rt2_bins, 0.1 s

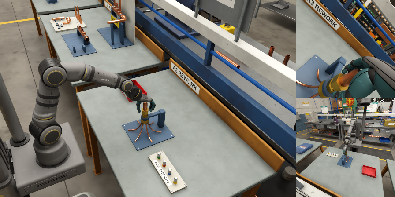R 525 12 164, -1 1 -100, 99 -16 -1, 44, tips 13 11 104, 20 67 105, 5 68 106. Base. Camera 65 -849 1024, 38 68 -63, 89 -46 3

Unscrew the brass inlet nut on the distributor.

0 128 128 128 128 128 95 116 128 128 128 128 128 128 128 128 128 128 128 128
